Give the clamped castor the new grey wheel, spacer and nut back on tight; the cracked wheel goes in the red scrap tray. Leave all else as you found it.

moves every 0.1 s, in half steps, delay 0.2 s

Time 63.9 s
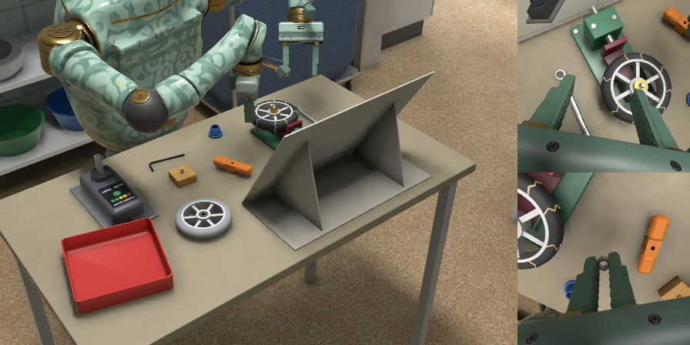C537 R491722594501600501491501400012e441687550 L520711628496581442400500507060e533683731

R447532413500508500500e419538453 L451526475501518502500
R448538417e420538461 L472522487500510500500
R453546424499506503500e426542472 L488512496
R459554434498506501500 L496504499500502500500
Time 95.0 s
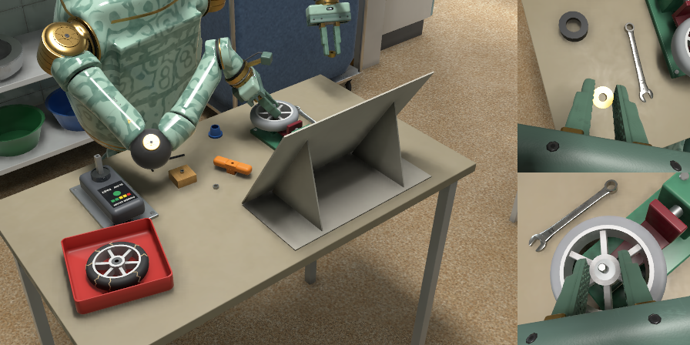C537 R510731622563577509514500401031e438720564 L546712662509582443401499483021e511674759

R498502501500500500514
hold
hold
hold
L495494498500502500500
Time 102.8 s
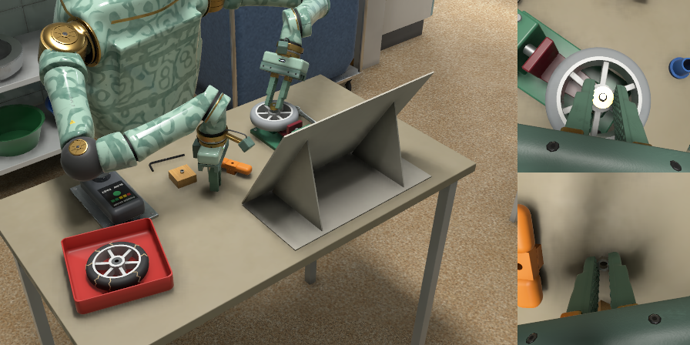C537 R473748564500600500483500401012e408706535 L506728621472582450413500550021e537693719

L502502499
L504502501
L503500503
L502498506
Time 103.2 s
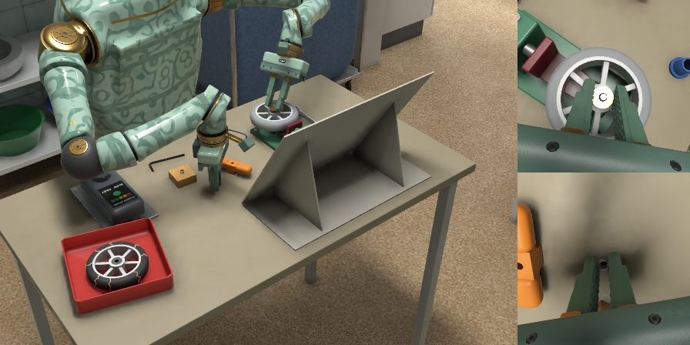C537 R473748564500600500483500401012e408706535 L506728621471582450413499550021e537694718

L501498504
L499500503
L499504503
L501506502
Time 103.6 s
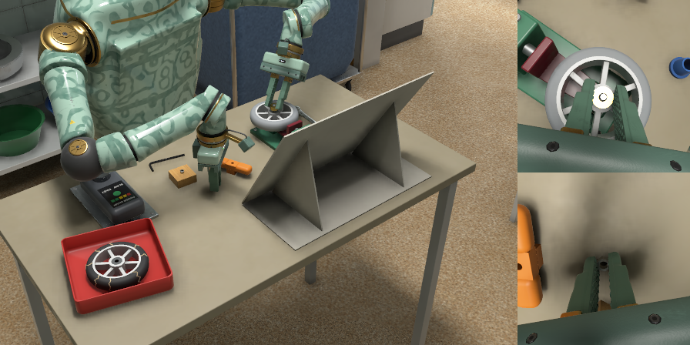C537 R473748564500600500483500401012e408706535 L506728621471582450413500550021e537694719

L501508502
L501508502
L501506502
hold
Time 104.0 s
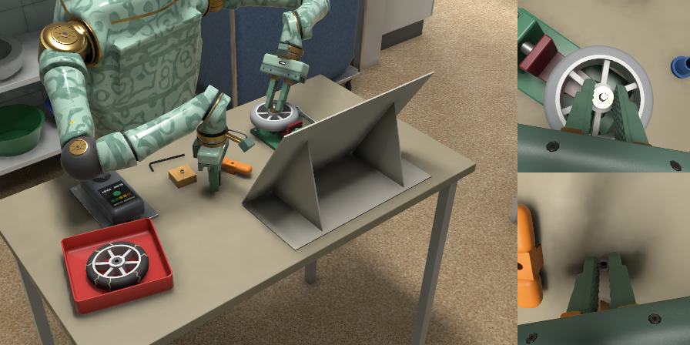C537 R473748564500600500483500401012e408706535 L506730621471582450413500550021e537694719

hold
L500500500500500500500
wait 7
L500500500500500500517
hold
hold
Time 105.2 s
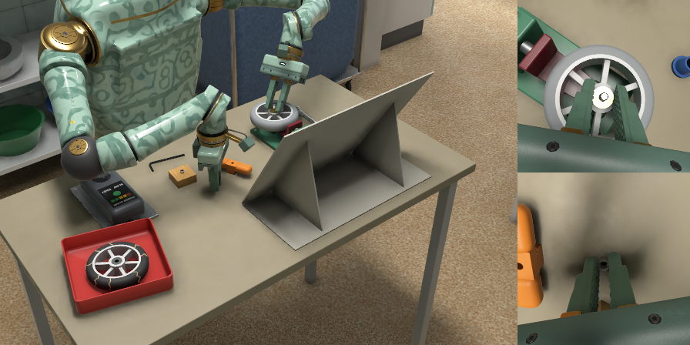C537 R473748564500600500483500401012e408706535 L506730621471582450413500550026e537694719

L498498501
hold
R498492501
R498482501
R500470500 L498494501
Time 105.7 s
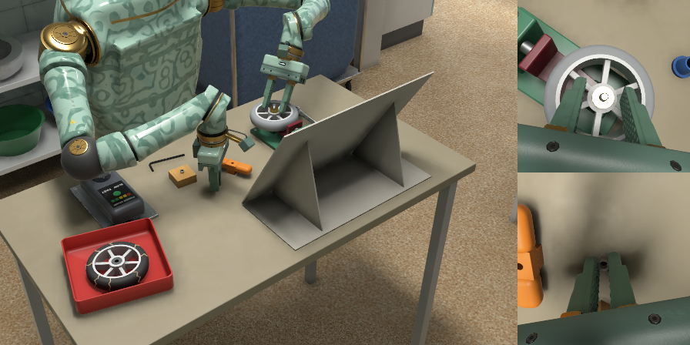C537 R473748564500600500483500401012e408706535 L506730621471582450413500550038e537694719

R500458500 L499484503
R503448509500496500500 L499472503
R509440520500492500500 L501460502502500499503
R523440540500484500500 L511452502500496500500
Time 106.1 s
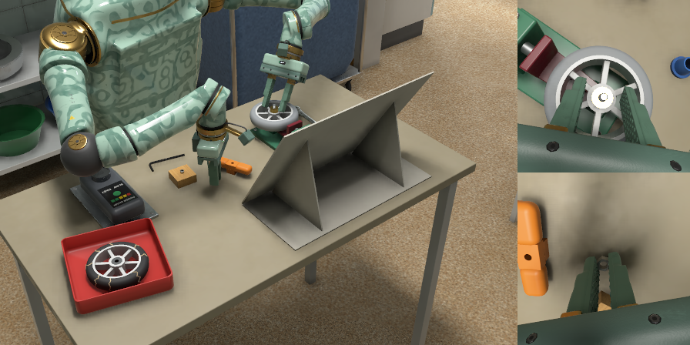C537 R473741564500600500483500401012e410700533 L506728621471582450413500550038e537693718

R537442561500476500500 L527450505498488501500
R545448577500468500500 L553454512498478501500
R549456587500464500500 L576460517498470501500
R549466588500464500500e582482551 L590468518498466501500
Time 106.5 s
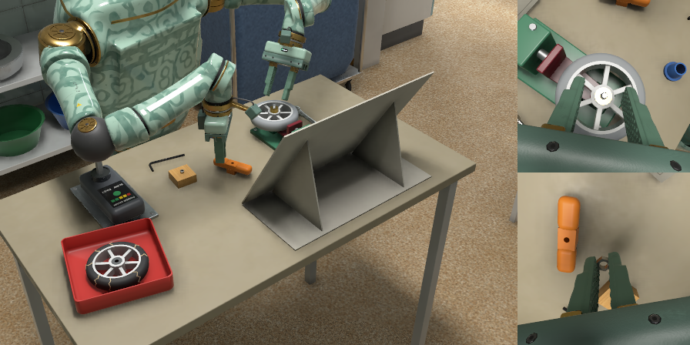C537 R479729573500600499497499400012e422690536 L510719622474581448411500545041e537689721

R552472590502464499500e581490560 L595476521496464499500
R552476590502464499500e577492566 L596480523496462499500
R552480590500464500500 L596482523497462499500
R552484590499464498500 L597484520497462499500
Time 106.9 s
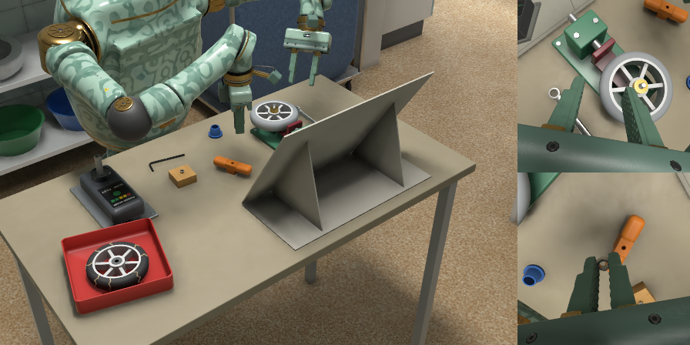C537 R490722592500600500523500403012e439687548 L528713626487580442402500521041e534686729

R552488590501464497500 L597488520496462499500
R550494584502464499500 L596492523496462499500
R546500579502468499500e545498575 L594494523497462499500
R535510562501474497500 L596496524497462499500
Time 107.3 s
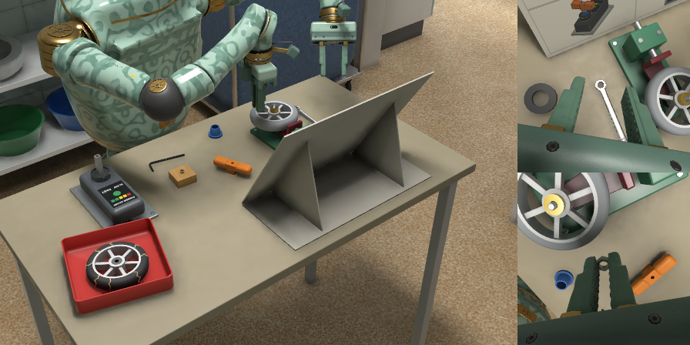C537 R501719610500600499548500412012e453685565 L549710630503579439400500494041e533685732

R523518540499484498500 L596498523497464499500
R511522519499492498500e506510517 L587502522497466499500
R504520505e501502502 L575504518497470497500
R500512500e495502493 L556510514499476496500
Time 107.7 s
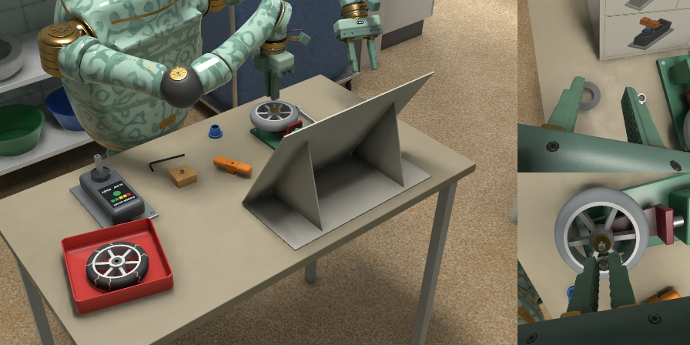C537 R507721621499600500561500421012e457686574 L567709634518578440404500471041e533685733

R497506499 L535512509499484498500
L517510505
L505504502
hold
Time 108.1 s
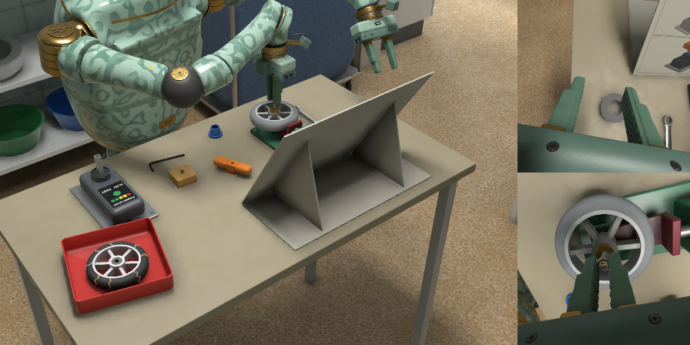C537 R508724622500600499562499422012e457687574 L579711637529577443411500455041e533685732

hold
R500500500
R500504500502500499500
R499508498
R499510498
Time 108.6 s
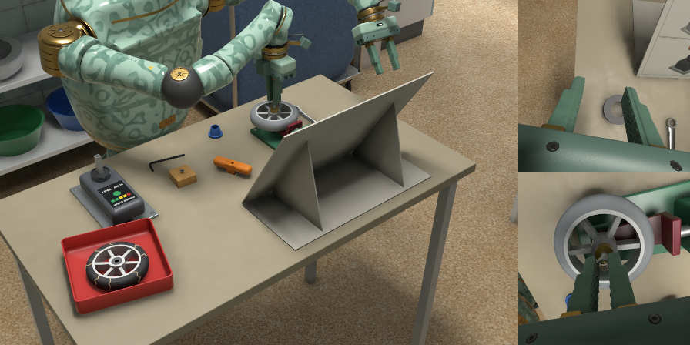C537 R508724622500600500562500421012e457687574 L580712637529577443411500454041e533686732

R498508501
R498508501
R498508501
hold
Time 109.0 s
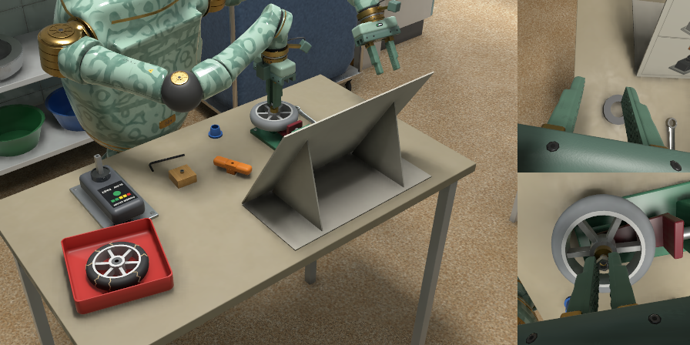C537 R508726622500600500562500421012e456689574 L580712637529577443411500454041e533686732

R498498501
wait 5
R498500501501532502500
R498500501501566502500
R498500501500590500500
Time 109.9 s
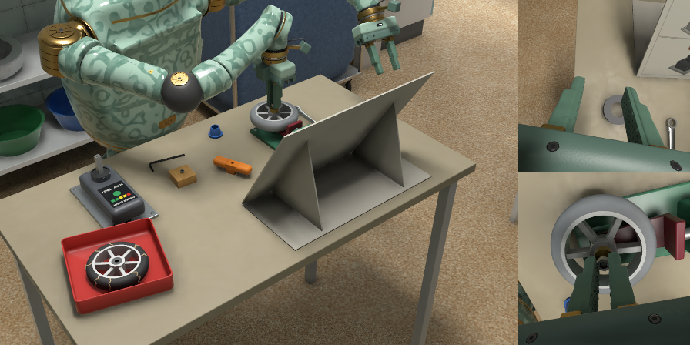C537 R508727622500600500560500420012e456688573 L580712637529577443411500454041e533686732

R498500501500600500500
R498500501500606500500
R498500501499608503500
R500500500499608503500
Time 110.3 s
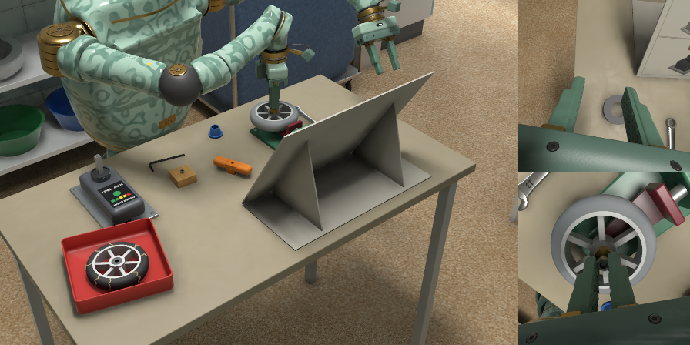C537 R508727622500600501499501400012e456681571 L580712637529577443411500454041e533686732

R500500500498606501500
R500500500500606500500
R498500501498608501500
R497500499498608501500
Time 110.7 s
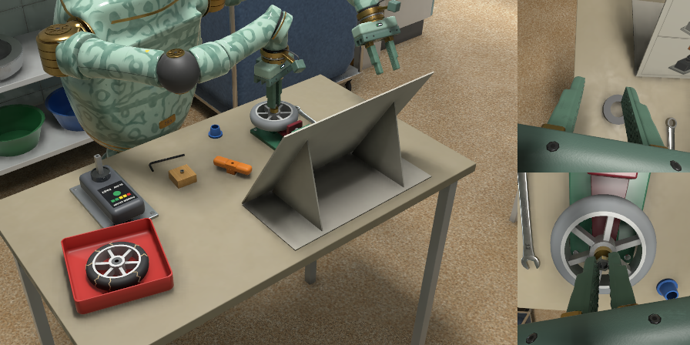C537 R508727622500600501429500429012e456672571 L580712637529577443411500454041e533686732

R497500499498606501500
R497500499500608500500
R497500499501608502500
R497500499499606503500
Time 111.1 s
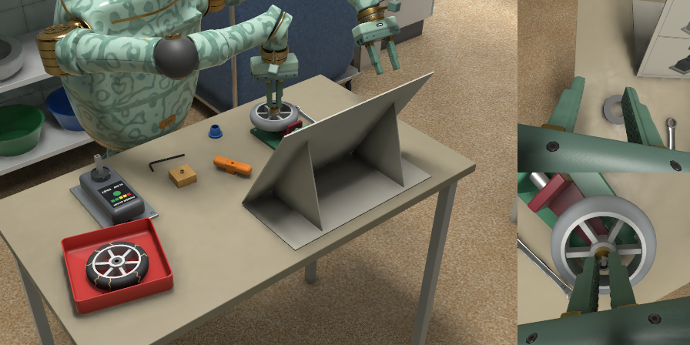C537 R508727622500600500400500499012e455664572 L580712637529577443411500454041e533686732

R497500499499606503500
R497500499498608501500
R497500499498608501500
R497500499499606503500e497476514
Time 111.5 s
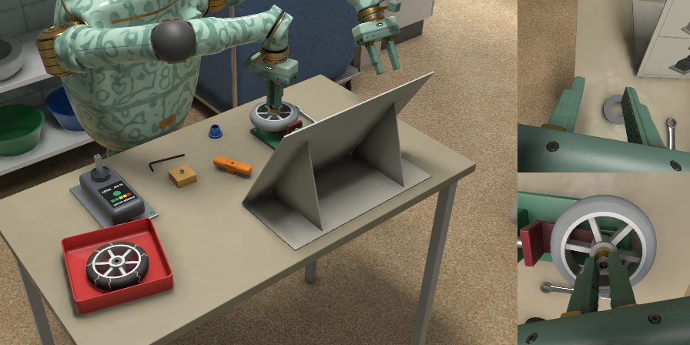C537 R508727622500600501428500570012e454656575 L580712637529577443411500454041e533686732

R497500499499606503500e500494506
R497500499498608501500e501500502
R497500499498608501500e499502498
R497500499498606501500e501500502
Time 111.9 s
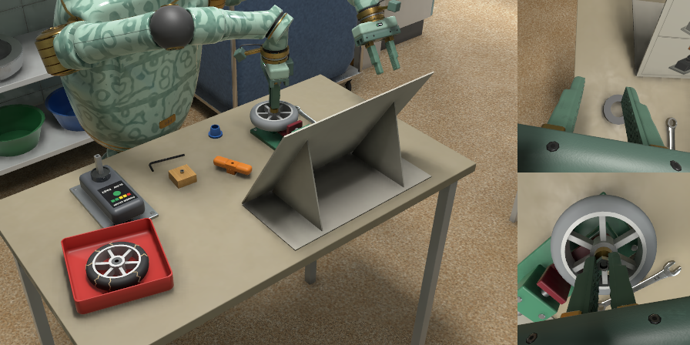C537 R508727622500600501488499599012e454653577 L580712637529577443411500454041e533686732

R497500499498604501500e501500502
R497500499500596500500e501498502
R497500499500582500500e499500498
R498500501500550500500
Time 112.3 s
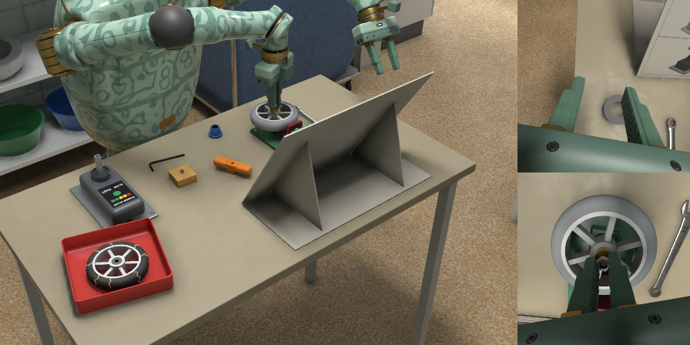C537 R508727622500600500567500574012e454653577 L580712637529577443411500454041e533686732

hold
hold
hold
R498500501500466500510
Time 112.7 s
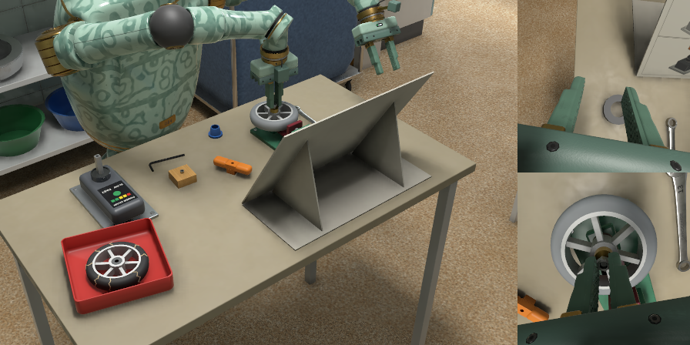C537 R508727622500600501586499551012e454652577 L580712637529577443411500454041e533686732

R498500501500432500508
R497500499500406500500
R500498500500396500500
R500498500500390500500
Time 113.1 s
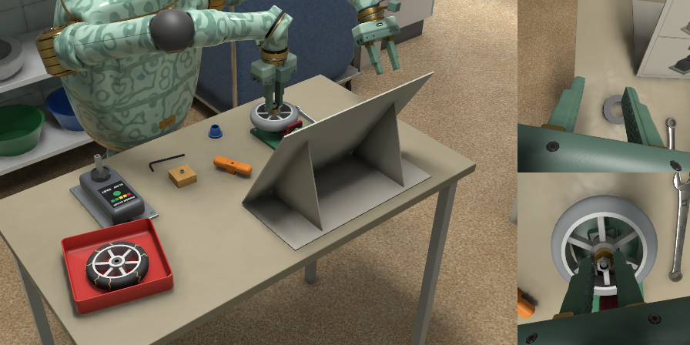C537 R508727622500600501566500575020e454657575 L580712637529577443411500454041e533686732

R500500500500390500500
R498500501500390500500
R498500501500390500500
R498498501502390499500
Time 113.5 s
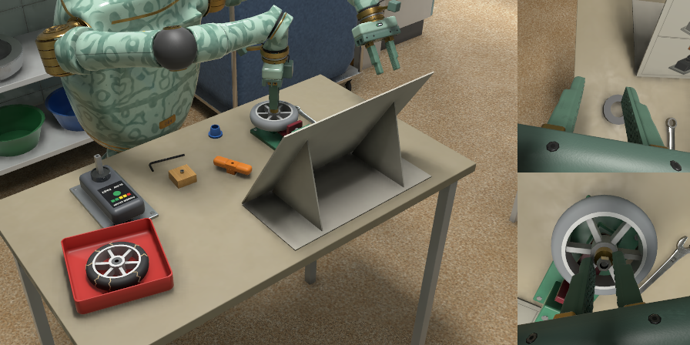C537 R508727622500600500494500600020e455666572 L580712637529577443411500454041e533686732

R500498500502390499500
R500500500499390498500
R499500503499390498500
R499500503500390500500
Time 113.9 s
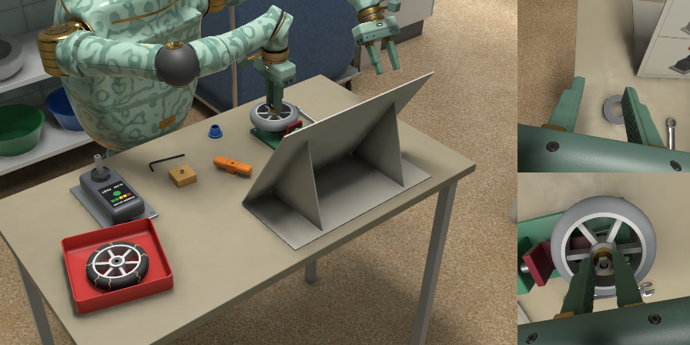C537 R508727622500600501424499565020e456674571 L580712637529577443411500454041e533686732

R498500501500390500500
R500500500499390498500e500546506
R500498500501390497500
R498498501500388500500
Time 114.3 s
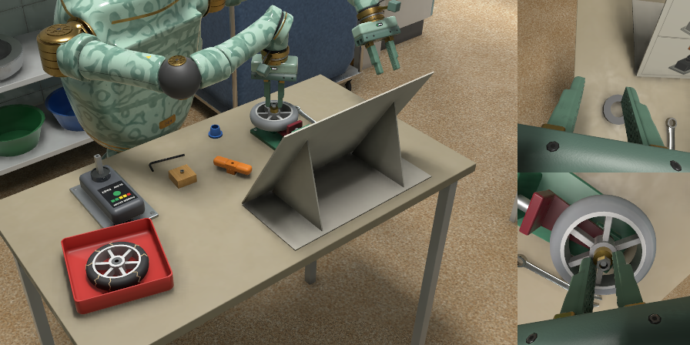C537 R508727622500600500400500492020e456683572 L580712637529577443411500454041e533686732

R498500501500390500500
R498500501500390500500
R498500501499392498500
R498500501499400498500e501510502
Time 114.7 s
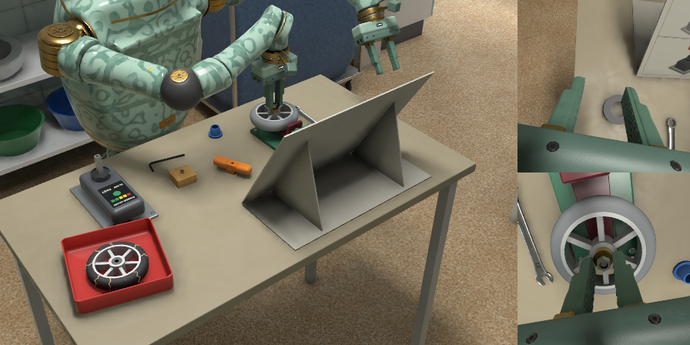C537 R508727622499600501437500423020e456690574 L580712637529577443411500454041e533686732

R500500500502416499500
R500498500500450500500
R498498501500486500480
R498498501500532500500
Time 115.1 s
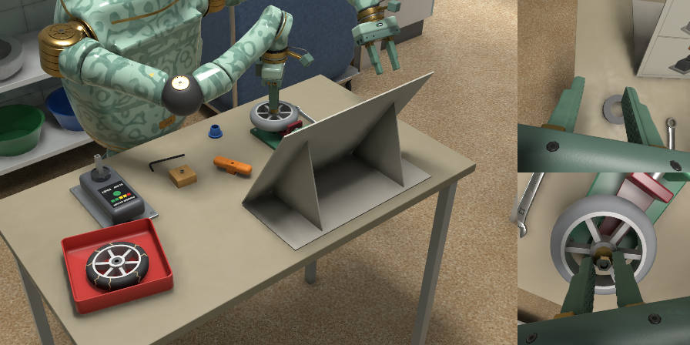C537 R508727622500600501497501400020e457693575 L580712637529577443411500454041e533686732

R498500501500568500500
R498500501500594500500
R498500501500608500500
R498500501498612501500
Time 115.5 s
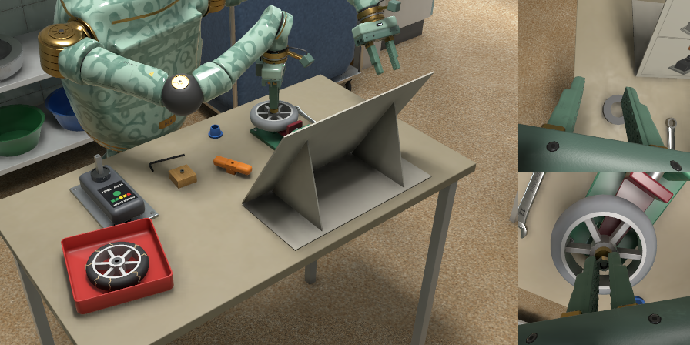C537 R508727622500600501469501405012e456688573 L580712637529577443411500454041e533686732

R498500501499612503500
R498500501501612502500
R498500501501614502500e499464498
R498500501499614503500
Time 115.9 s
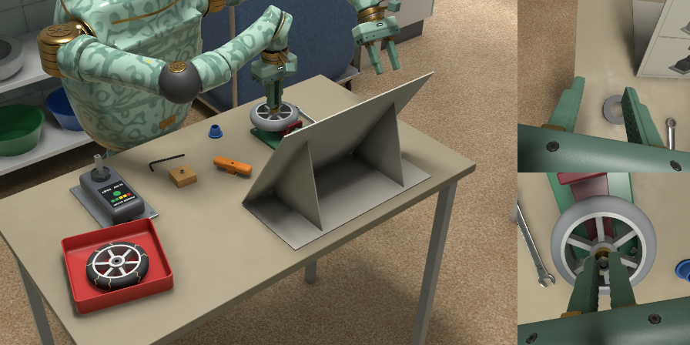C537 R508727622500600501410500456012e456679571 L580712637529577443411500454041e533686732

R498500501498612501500
R498500501498612501500
R498500501501614502500
R498500501501614502500
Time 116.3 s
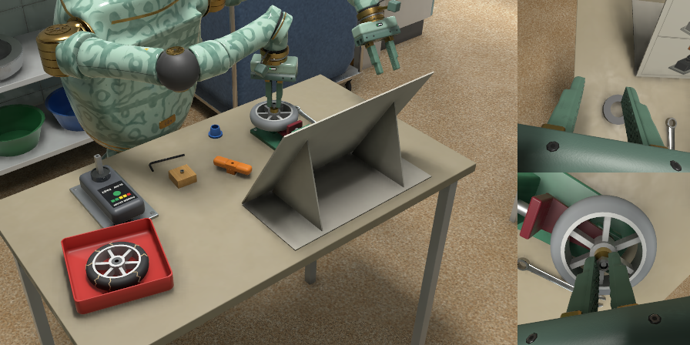C537 R508727622500600500407500535012e456670571 L580712637529577443411500454041e533686732

R498500501499612503500
R498500501498612501500
R498500501498612501500
R498500501500612500500
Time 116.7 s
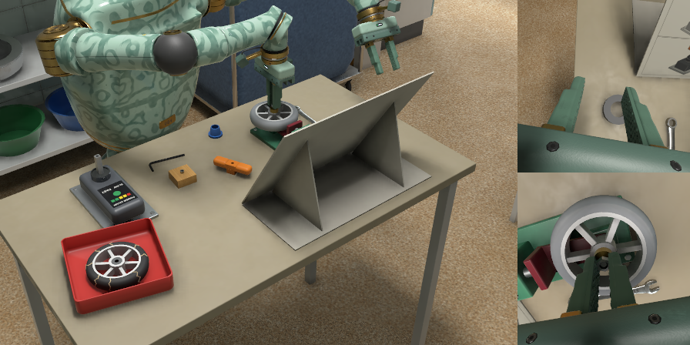C537 R508727622500600501462499593012e455661573 L580712637529577443411500454041e533686732

R498500501500614500500
R498500501498614501500e498472518
R498500501499612503500e497484510
R498500501501612502500e498490505
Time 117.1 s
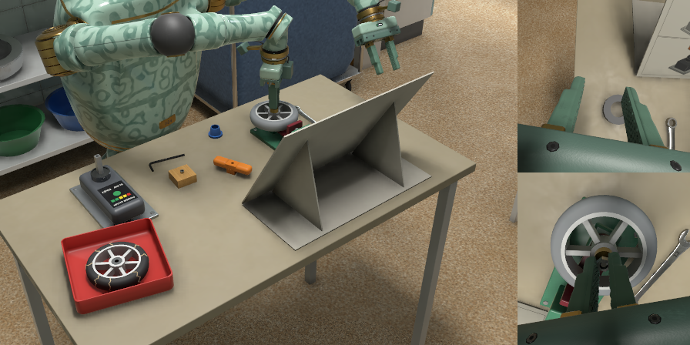C537 R508727622500600501542499591012e454654577 L580712637529577443411500454041e533686732

R498500501500610500500
R497500499498602501500
R497500499498586501500
R497500499498552501500
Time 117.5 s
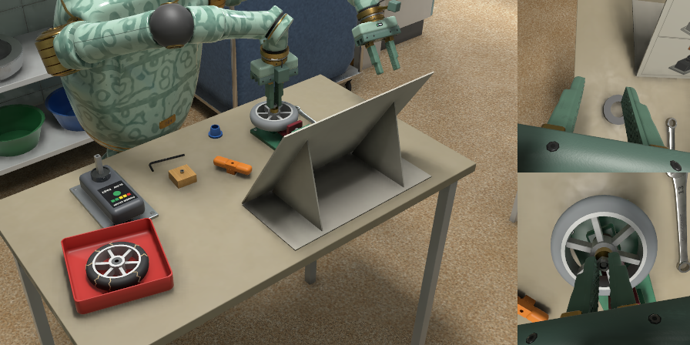C537 R508727622500600501594499533012e453649580 L580712637529577443411500454041e533686732

R497500499500520500500
hold
hold
R498498501500500500500
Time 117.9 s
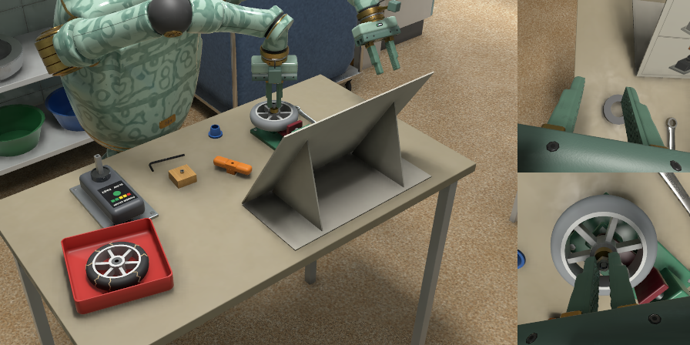C537 R508727622500600501600500502012e453647581 L580712637529577443411500454041e533686732

hold
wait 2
R498500501500464500510
R498500501500426500508e508538476 Le500500500
R498500501500400500500e511558466
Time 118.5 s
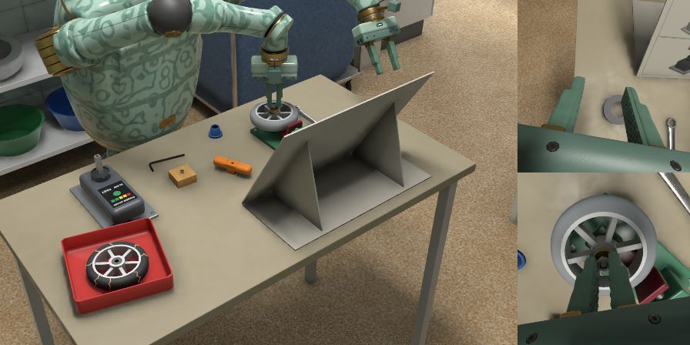C537 R508727622500600501599500510018e453648581 L580712637529577443411500454041e533686732

R500500500500390500500
R500500500500386500500
R500498500499384498500
R500498500502384499500
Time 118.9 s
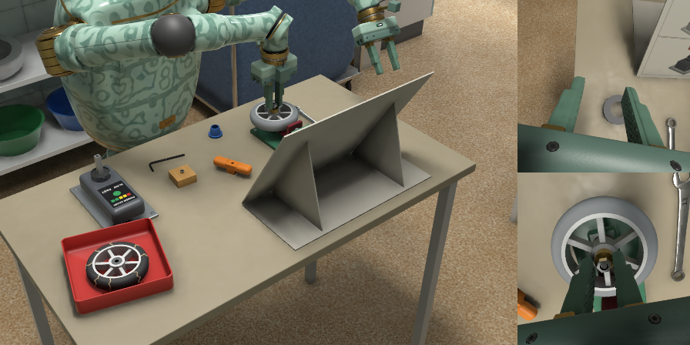C537 R508727622500600500565500576020e455659575 L580712637529577443411500454041e533686732

R500500500500384500500
R500500500500384500500
R498500501500384500500
R498500501502384499500
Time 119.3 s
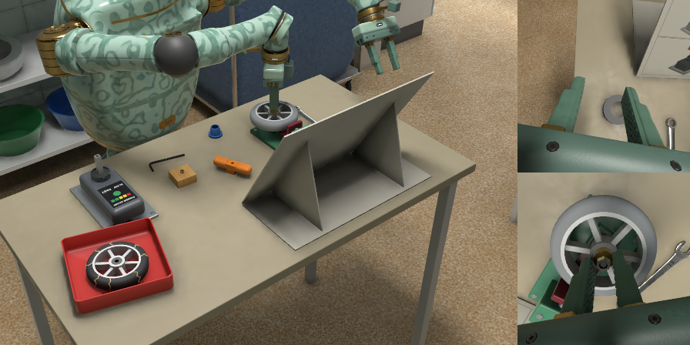C537 R508727622500600500486500599020e456668572 L580712637529577443411500454041e533686732

R498500501501384497500
R500498500499384498500
R498498501500384500500
R499500503500384500500
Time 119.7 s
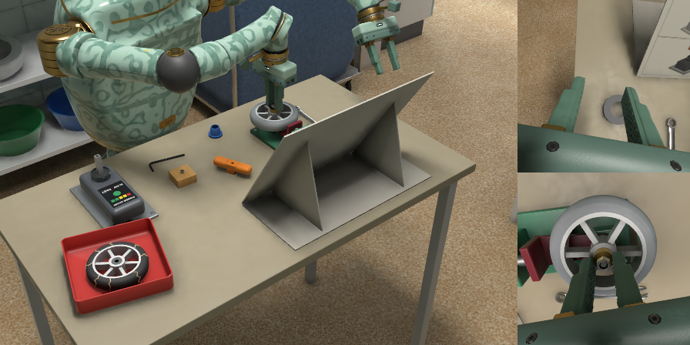C537 R508727622500600501417500556020e456677571 L580712637529577443411500454041e533686732

R500500500499384498500
R500498500499386498500
R498498501500386500500
R498500501500384500500
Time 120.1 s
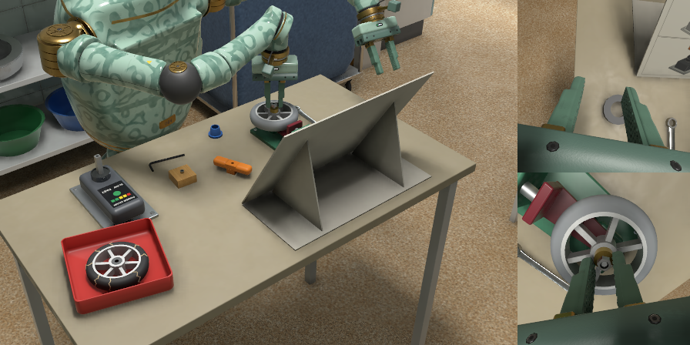C537 R508727622500600500401500487020e456683572 L580712637529577443411500454041e533686732

R498500501502384499500
R499500503502384499500
R498500501499384498500e500514506
R500500500499384498500e500500500
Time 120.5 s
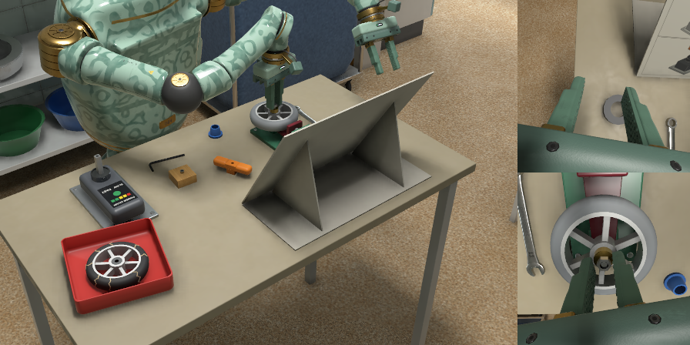C537 R508727622499600501452501412020e457692575 L580712637529577443411500454041e533686732

R500498500499386498500e499496498
R498498501500396500500e500500500
R498498501500412500500e500500500
R498500501502446499500
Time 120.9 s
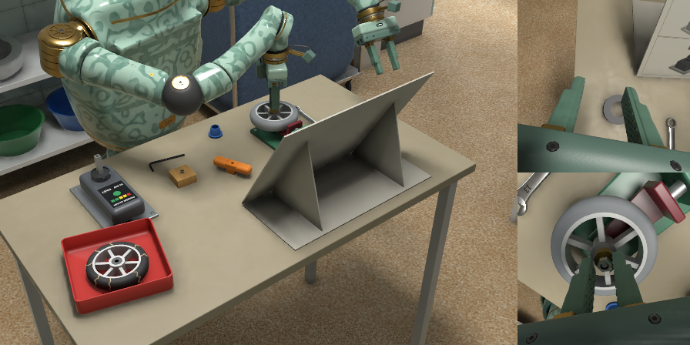C537 R508727622500600500530500405020e457692575 L580712637529577443411500454041e533686732

R500500500502486499480
R500500500500532500500
R498498501498568501500
R498498501498596501500
